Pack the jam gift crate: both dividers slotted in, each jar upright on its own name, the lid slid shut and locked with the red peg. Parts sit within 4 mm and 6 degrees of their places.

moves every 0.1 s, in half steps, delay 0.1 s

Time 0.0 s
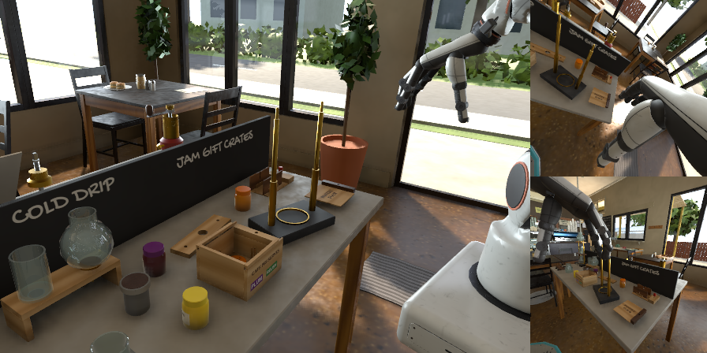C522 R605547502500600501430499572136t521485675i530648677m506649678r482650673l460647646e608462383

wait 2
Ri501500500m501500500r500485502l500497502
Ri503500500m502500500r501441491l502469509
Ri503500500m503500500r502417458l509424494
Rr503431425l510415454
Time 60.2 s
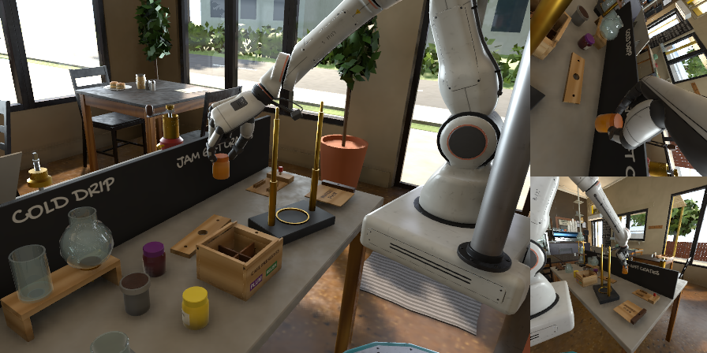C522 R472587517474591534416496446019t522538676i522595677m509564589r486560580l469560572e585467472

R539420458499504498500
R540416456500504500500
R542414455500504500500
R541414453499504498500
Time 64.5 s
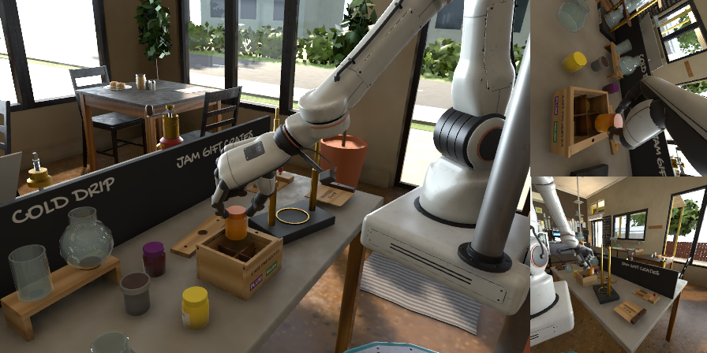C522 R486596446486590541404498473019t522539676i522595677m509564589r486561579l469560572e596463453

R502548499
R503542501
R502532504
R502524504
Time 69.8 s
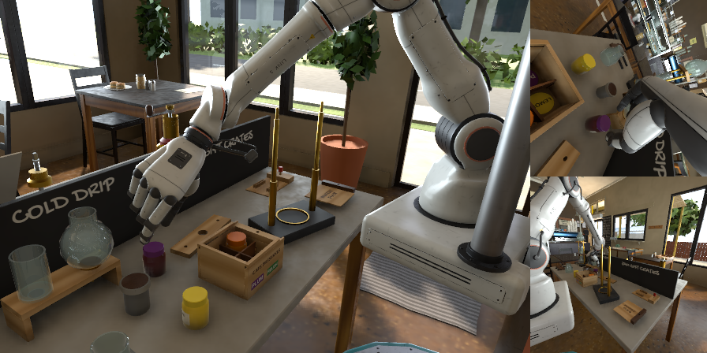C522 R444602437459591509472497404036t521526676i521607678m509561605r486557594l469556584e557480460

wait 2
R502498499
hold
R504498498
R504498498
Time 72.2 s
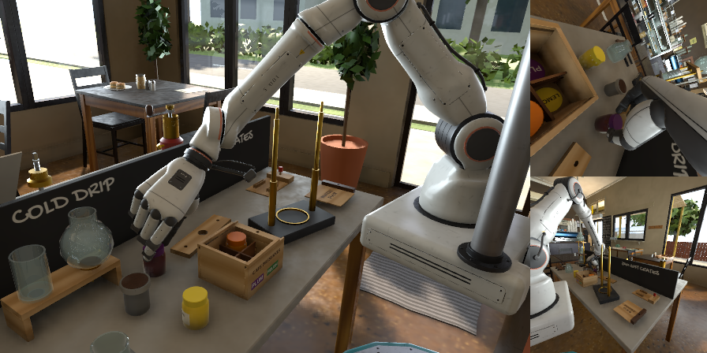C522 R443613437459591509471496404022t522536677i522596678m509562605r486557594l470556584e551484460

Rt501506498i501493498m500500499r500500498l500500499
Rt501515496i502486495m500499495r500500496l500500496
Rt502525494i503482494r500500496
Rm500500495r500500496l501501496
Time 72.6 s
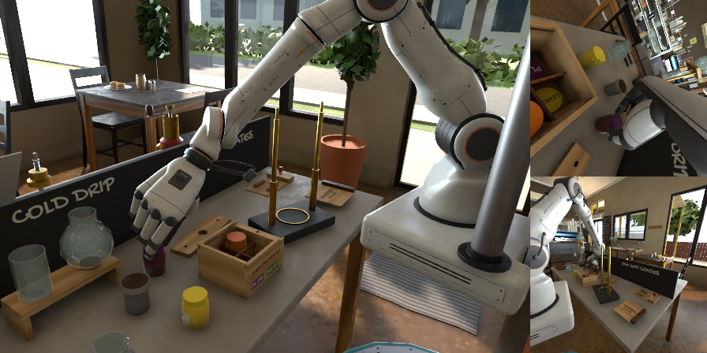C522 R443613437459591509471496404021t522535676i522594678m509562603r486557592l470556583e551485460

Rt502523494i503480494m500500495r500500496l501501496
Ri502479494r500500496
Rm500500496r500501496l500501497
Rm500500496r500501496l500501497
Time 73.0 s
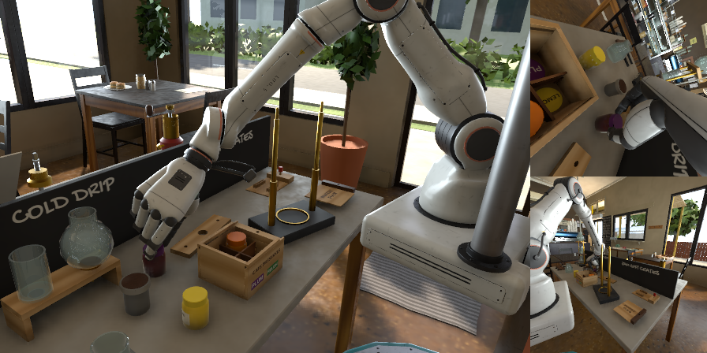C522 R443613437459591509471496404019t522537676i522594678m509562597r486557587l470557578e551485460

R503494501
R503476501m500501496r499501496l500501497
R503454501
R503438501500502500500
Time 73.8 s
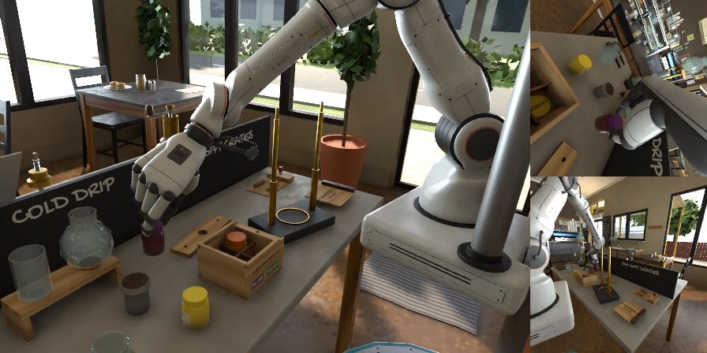C522 R444595437460591511464496407020t522537676i521594678m510564589r486560580l469560573e563475459

R507412505500532500500
R507412505501532502500
R509414504503532501500
R509424504502530499500
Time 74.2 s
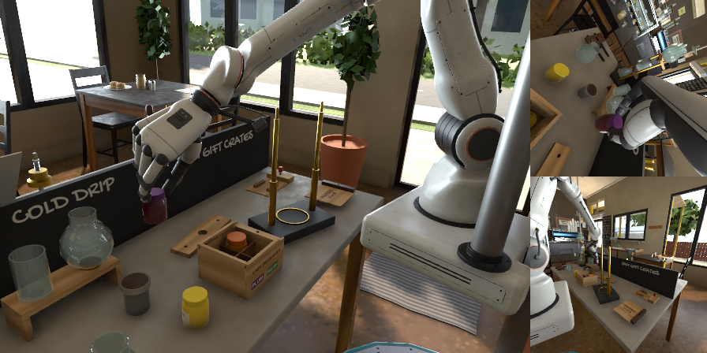C522 R445579439463591519446495416020t522537676i521594678m510564589r485561580l469560572e574470457

R509430504500528500500
R509438504500528500500
R508440502503528501500
R510446501503526501500
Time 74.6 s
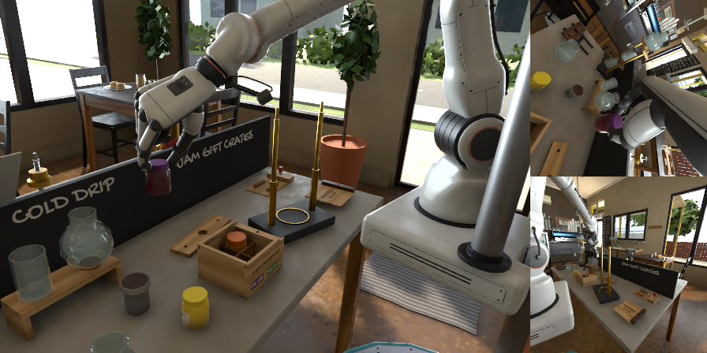C522 R448563440469591527427496432020t522537676i521594678m510564589r485561580l469560572e586466455

R514454501500526500500
R516460500500528500500
R520462498502530499500
R526466497502532499500
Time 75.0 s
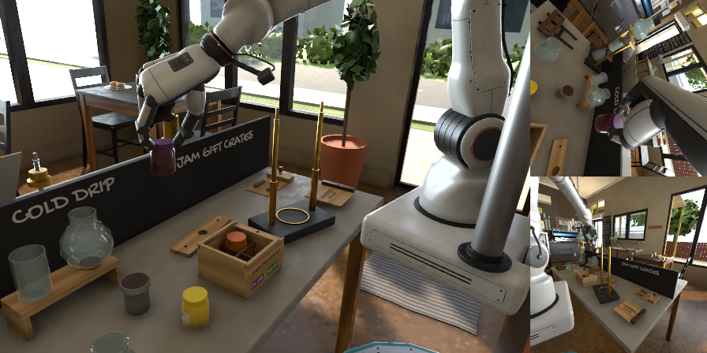C522 R451553441475591533415496448020t522537676i521594678m510564589r485561580l469560572e592464454

R528472496502534499500
R536480494502540499500
R545492491502546499500
R554506487503550501500t500522494
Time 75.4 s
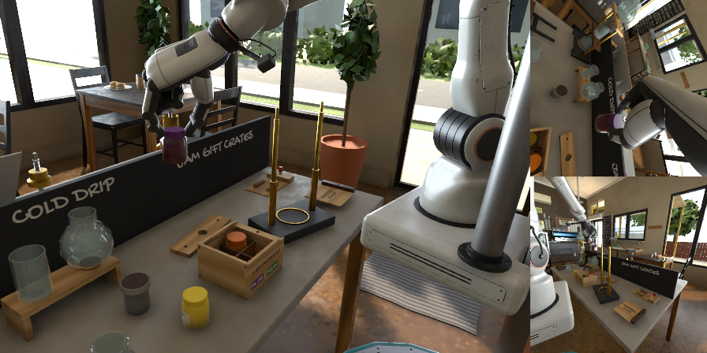C522 R458548440486591539403496474020t522537676i521594678m510564589r485561580l469560572e596463453

R561522483504552500500
R563536482504552498500
R564546484503552496500
R559548484503552496500
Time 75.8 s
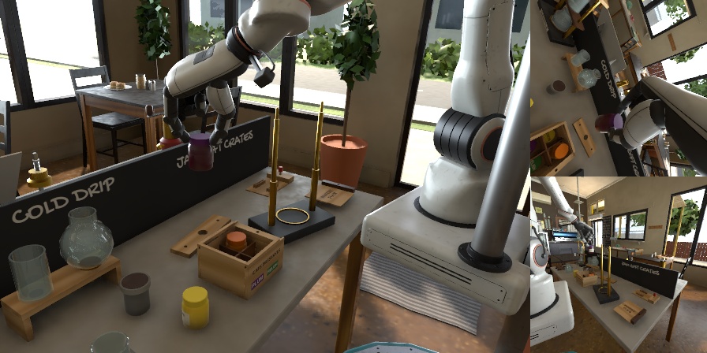C522 R471553436501591542401495513020t521537676i521594678m510564589r485561580l469560572e595464449

R551544486503552496500
R542536489502550495500
R535534493500550496500
R529532495500552496500
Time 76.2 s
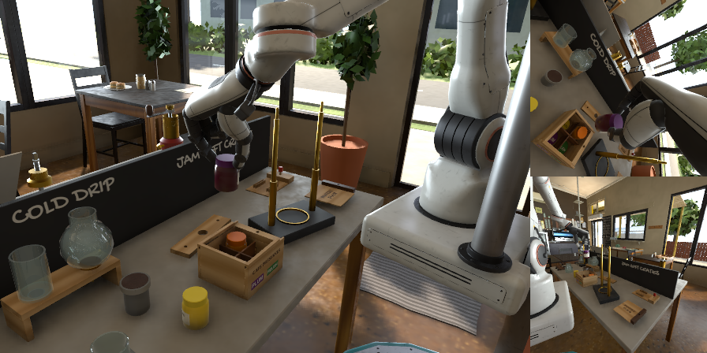C522 R482562433517591538413495549020t521537676i521594678m510564589r485561580l469560572e586466443

R525528496502552495500
R519522497502540495500
R511512499500520496500
hold
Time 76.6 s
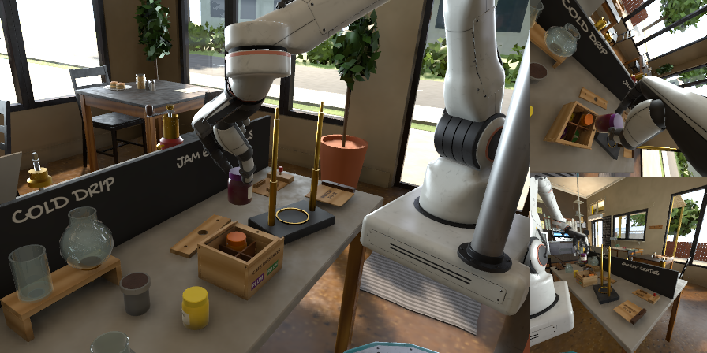C522 R487567432529591531433496574020t521537676i521594678m510564589r485561580l469560572e578470438

hold
hold
hold
hold
R504500503
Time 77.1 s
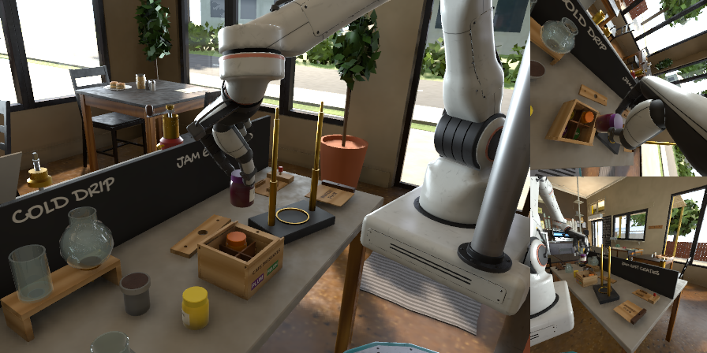C522 R487567432530590530433497575020t521537676i521594678m510564589r485561580l469560572e578470438

hold
R502498504
hold
hold
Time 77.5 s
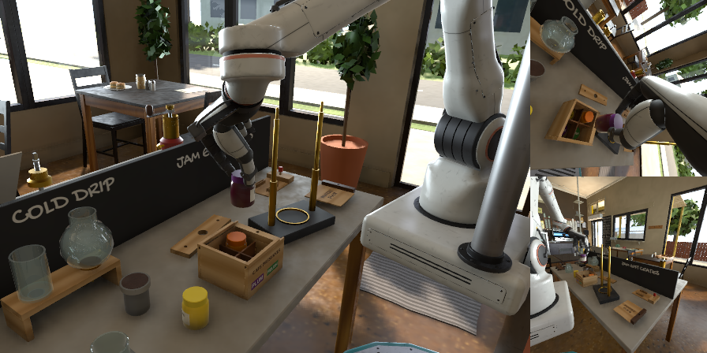C522 R487567432530590530433497575020t521537676i521594678m510564589r485561580l469560572e578470438

R507506501500522500500
R512514501500544500500
R510518501501550497500
R509516504501550497500
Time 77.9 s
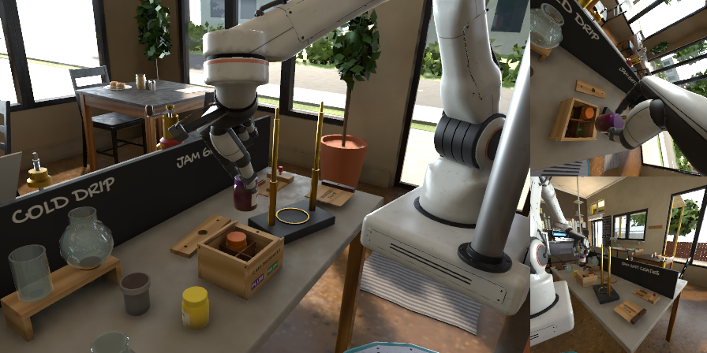C522 R489570432536590523450497587020t521537676i521594678m510564589r485561580l469560572e573473437

R507514505499552498500
R505512504499552498500t502522494
R503512505501550497500
R503512505501550497500
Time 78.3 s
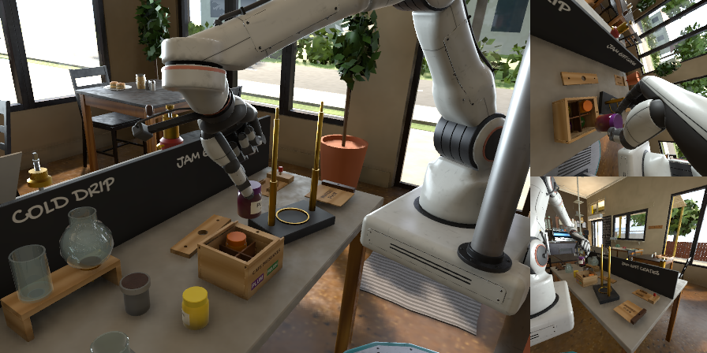C522 R490573432543590506492497600020t521537676i521594678m510564589r485561580l469560572e560481435

R504510507499550498500
R502508508499550498500
R501508506499550498500
R501508506499550498500
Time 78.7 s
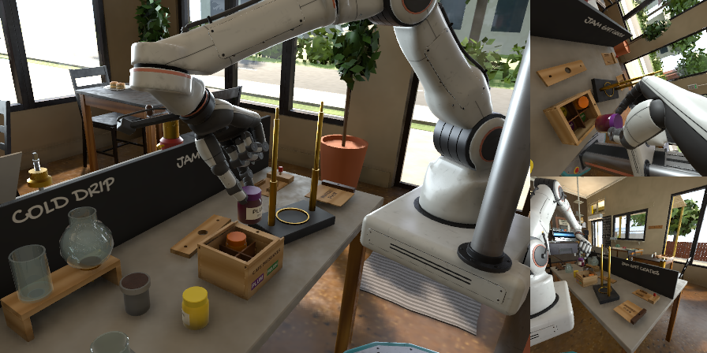C522 R490576432542590489530498595020t521537676i521594678m510564589r485561580l469560572e552487437

R502508508499550498500
R502508508499550498500
R503508505499548498500
R503508505499548498500
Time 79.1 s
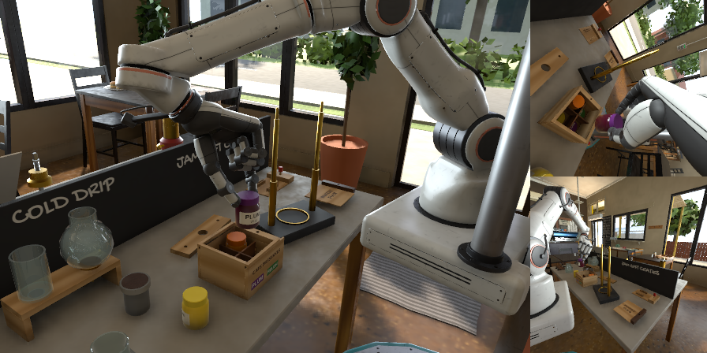C522 R490577432537590475560497580020t521537676i521594678m510564589r485561580l469560572e547490441

R503510505499546498500
R506510506497546499500
R505510504497546499500
R505512504500546500500
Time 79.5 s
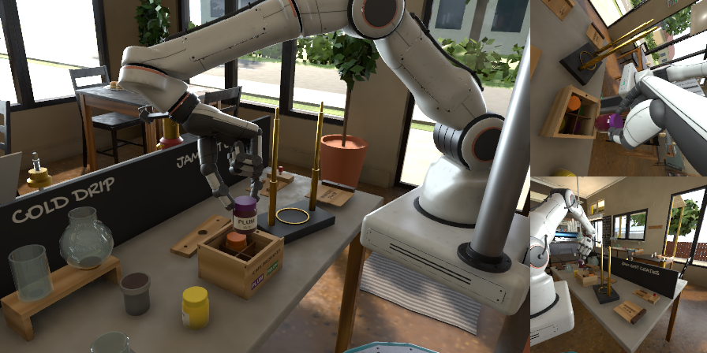C522 R489580432526589463585497553020t521537676i521594678m510564589r485561580l469560572e545491447

R506516503500544500500
R506520503498542501500
R504530503498528501500
R503538501498512501500
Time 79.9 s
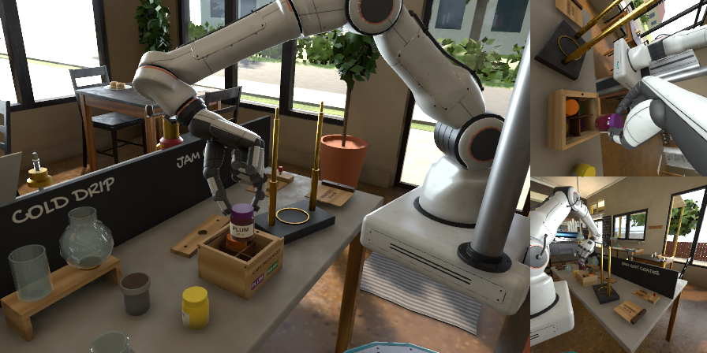C522 R489586432513589457597496522020t521537676i521594678m510564589r485561580l469560572e545490453

R503528501
R503506501
hold
hold
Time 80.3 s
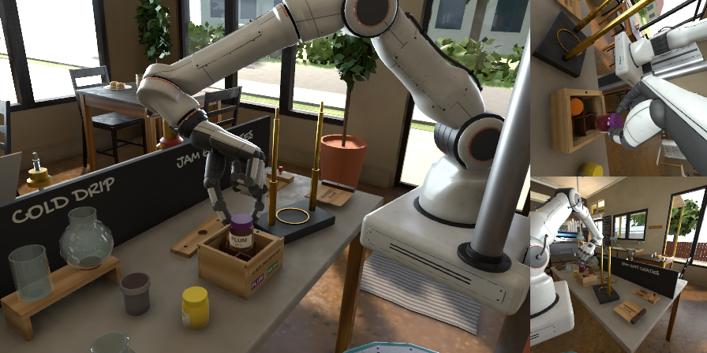C522 R489590432512589456598497521020t521537676i521594678m510564589r485561580l469560572e544491454

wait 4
R503496501
hold
hold
hold
R510516493503494501500
R513534486504490503500
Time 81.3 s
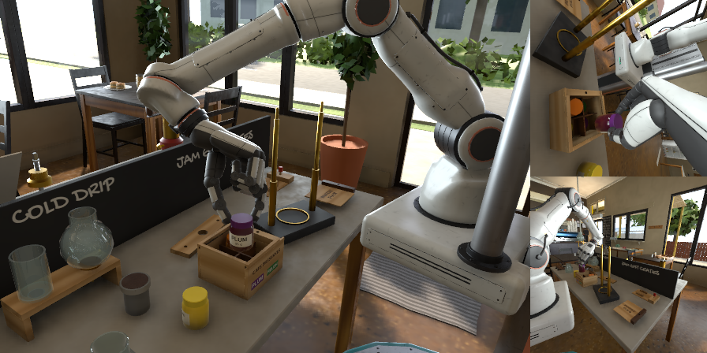C522 R489589432512589456598497521020t521537676i521594678m510564589r485561580l469560572e545491453

R510548490504492503500
R504550500
R502552504
R502546504
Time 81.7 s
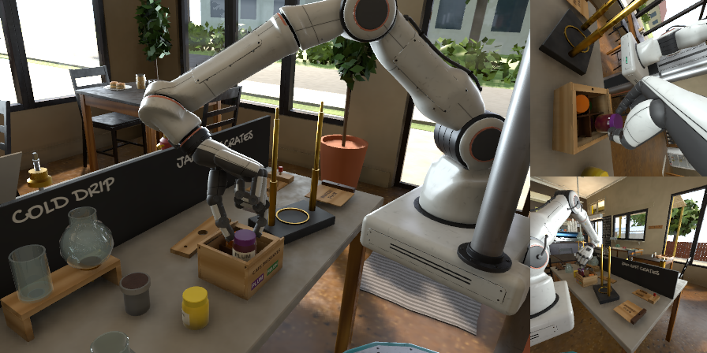C522 R490600430514590459597497526020t521537676i521594678m510564589r485561580l469560572e543493451

R502538499
R504530498
R503522496
R503516496
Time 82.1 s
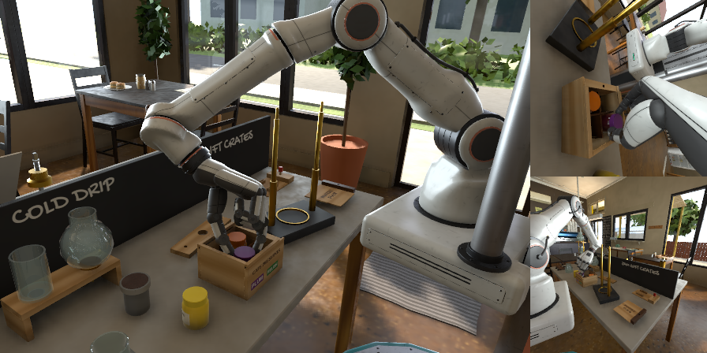C522 R491610430514590459597497526020t521537676i521594678m510564589r485561580l469560572e539498451

R501508497
hold
hold
Rt501516496i502484496
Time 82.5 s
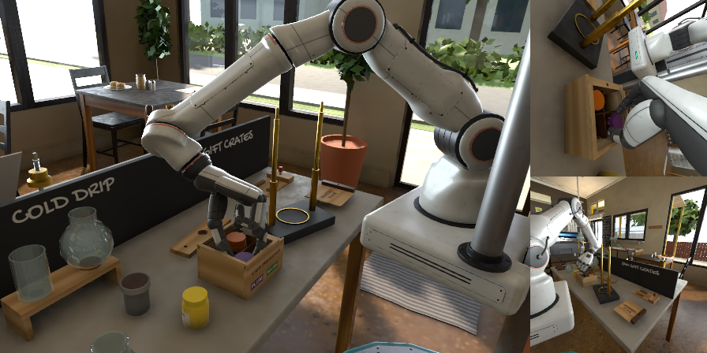C522 R490612430513590459597498526020t521538676i521594678m510564589r485561580l469560572e539498451

Rt501506499i501494499
Rt500499500i500501500
Rt500498500i500501500
Rt500498500i500501500
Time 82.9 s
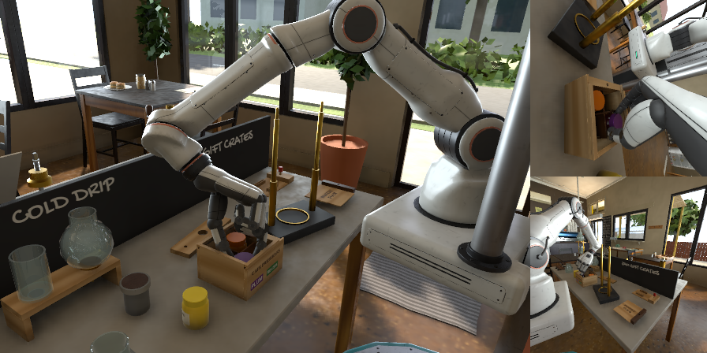C522 R490612430513590459597498526022t522537676i521596678m510564589r485561580l469560572e539498451

Ri500501500
Rt499498500
Ri500501500
Rt499497500
Ri500502500
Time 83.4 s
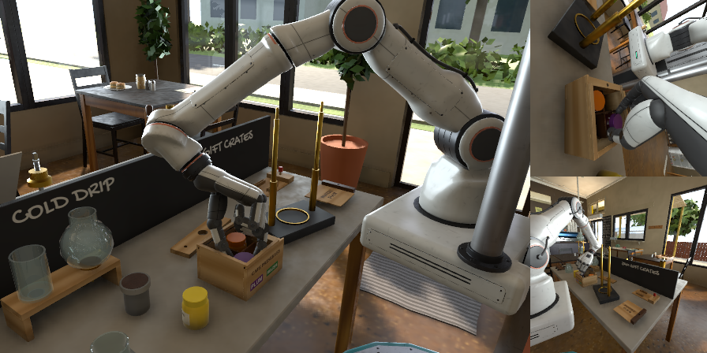C522 R490612430513590459597498526023t522536676i521597678m510564589r485561580l469560572e539498451

Rr501500500l499500500
Rt499497500
hold
R503496501i499502500
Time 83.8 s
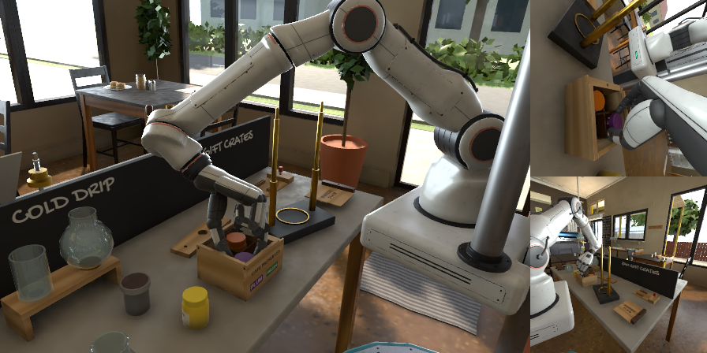C522 R490612430513590459597498526024t522535676i521597678m510564589r486561580l467560572e539498451

R501486506r499500500l501500500
R500472513t498497500
R498454522t499500500m500500501r499500501l501500501
R497444524t500502500m500499508r500498506l501498505
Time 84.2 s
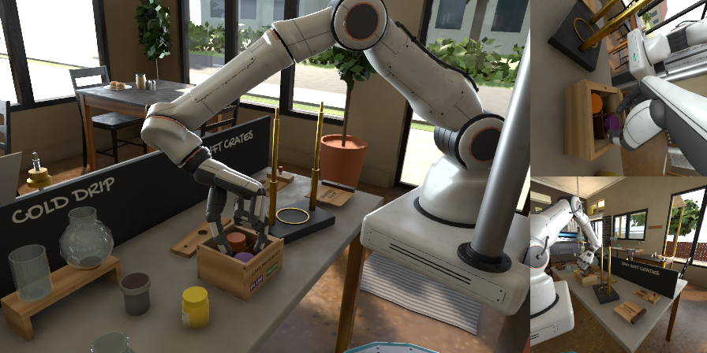C522 R490608432513590459597498526027t520532676i521599678m510564589r486561580l468560572e540497451

R497436524i501500500m500497510r500498505l502496507
R496434518503498501500t501499500i501502500m499498511r500497509l501498505
R493438495514488504500m499500507r500498507l502497505
R487446468527478508500t501496501i500503500m499502505r500499507l501498504
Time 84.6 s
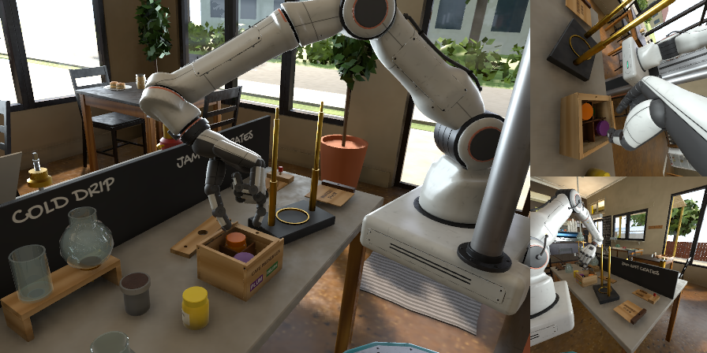C522 R488592436513592462596499529026t521533676i522601678m509561601r486557590l469556580e545491452

R483460443533472511500t500496501i500503500m500500503r500500503l501499504
R482474428537468514500t500496500m500500503r500500502
R480488413538468516500t500496500i500503500l500501502
R478496405536468519500t500498500i500502500r500500501
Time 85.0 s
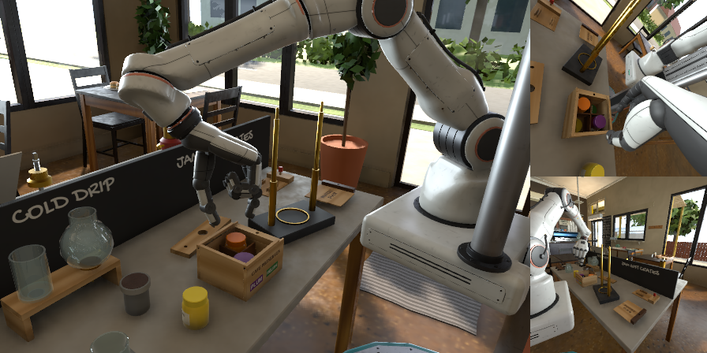C522 R484587425509599487588498547032t521529677i522604678m509561605r486557593l470555584e546491442

R479506407533468523500t500497500i500503500
R482512412531468524500
R486518423529468528500t500499500
R490522435527470529500
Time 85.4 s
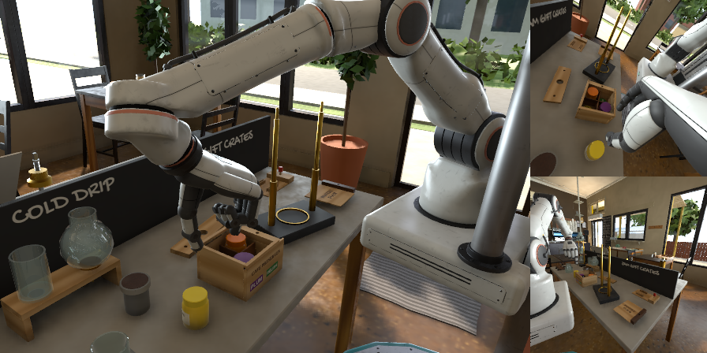C522 R478589405490598515573497568037t521526677i522607678m509562605r486557594l469556585e549497420

R493532445525470530500
R495544453523472526500
R499552473513482516500
R500550491504492507500
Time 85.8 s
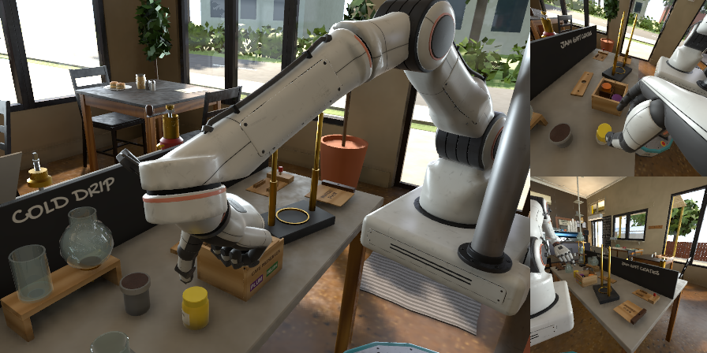C522 R476598395469591527560496580037t521526677i522607678m509562605r486557594l469556585e553502409

R499530503
hold
hold
hold
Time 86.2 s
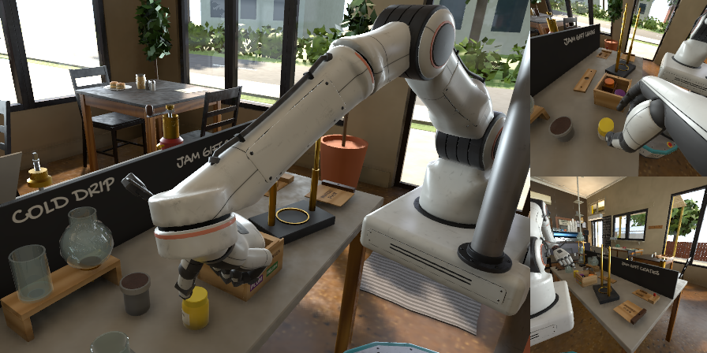C522 R476602395468591527559497581037t521526677i522607678m509562605r486557594l469556585e552503409

hold
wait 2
R502500504
hold
hold
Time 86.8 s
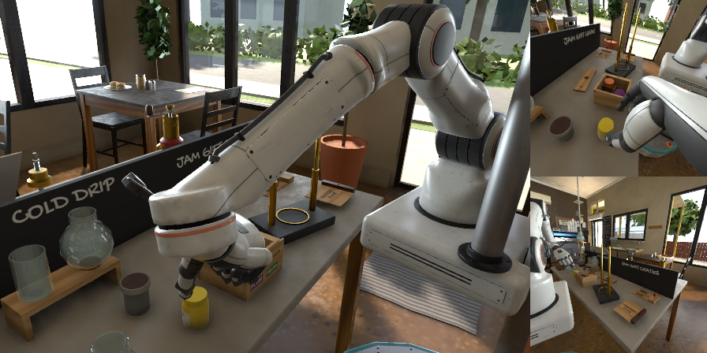C522 R476602396468591527559497581037t521526677i522607678m509562605r486557594l469556585e552503409

R501498502
hold
R499500503
R493514508
R489528513
R489536513
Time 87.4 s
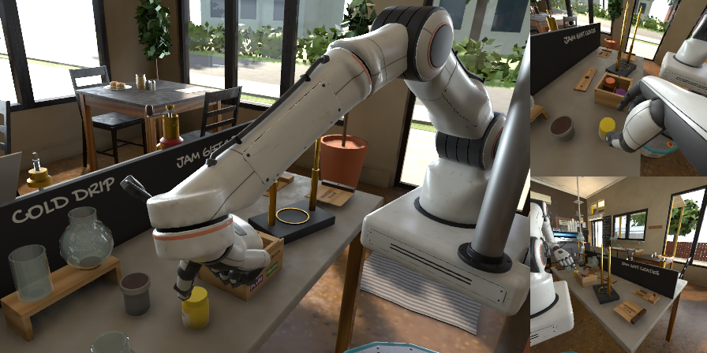C522 R474604397468591527559497581037t521526677i522607678m509562605r486557594l469556585e552503409

R493538508500500500500t500503500i500497500
R497532504t500505500l501500499
R501526502t501511499i501490499m500500497r500500497l501500497
R503514501t500502500i499498500m500501500r500500499l501500500
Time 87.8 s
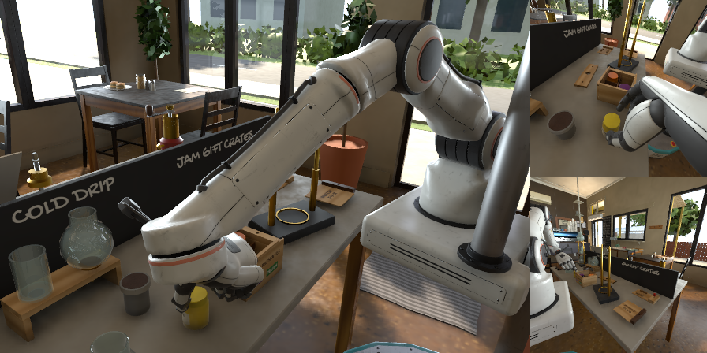C522 R473612398468591527559496580032t521529677i522605678m509562605r486557594l470556584e549508408

Rt500497500i499501500m500500501r500500501l500500501
R501498502
Rt500502500i500497500
Rt500510500i500491500
